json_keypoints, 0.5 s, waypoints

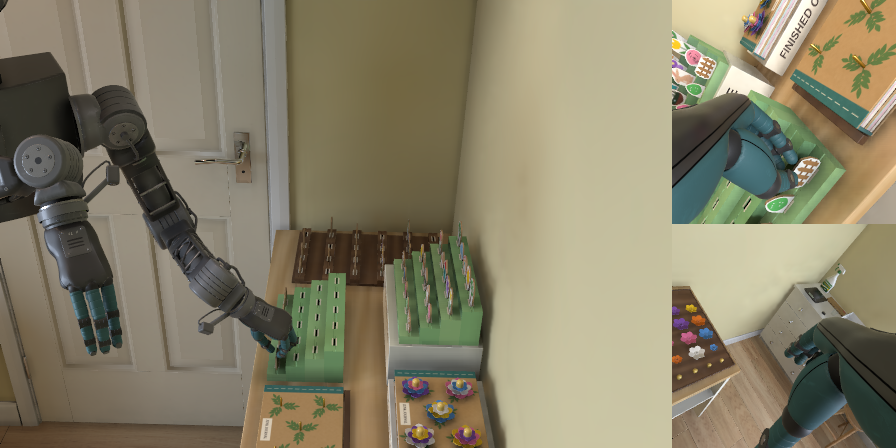R 611 69 463, 0 0 -100, 100 0 0, 96, tips 15 -12 123, 21 106 124, 4 106 125, -13 107 122. L 360 439 65, -25 22 -94, -65 -76 0, 6, tips 15 -36 124, 24 -57 125, 6 -57 125, -10 -40 65. Base. Camera 1518 -62 1151, -74 41 -53, 48 88 1
{"right": {"points": [611.2, 68.8, 583.3, 553.2, 68.8, 463.3, 669.2, 68.8, 463.3], "thumb": [14.9, -12.0, 123.1], "index": [21.1, 105.6, 124.2], "middle": [3.9, 106.3, 125.3], "ring": [-12.5, 106.7, 121.6]}, "left": {"points": [390.8, 412.7, 178.1, 351.9, 429.4, 65.1, 368.8, 448.9, 65.1], "thumb": [14.9, -36.3, 124.2], "index": [23.6, -57.1, 125.2], "middle": [5.8, -57.1, 125.1], "ring": [-10.0, -40.3, 65.5]}, "base": [0.0, 0.0, 0.000]}

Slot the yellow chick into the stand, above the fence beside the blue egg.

{"right": {"points": [611.1, 68.8, 583.0, 553.1, 68.9, 463.0, 669.1, 68.9, 463.0]}, "left": {"points": [384.5, 420.3, 230.2, 342.3, 433.0, 117.2, 365.5, 460.2, 117.2], "thumb": [14.8, -31.2, 124.3], "index": [23.6, -62.1, 125.2], "middle": [5.8, -62.0, 125.1], "ring": [-10.0, -40.4, 65.7]}, "base": [0.1, 0.2, 0.000]}
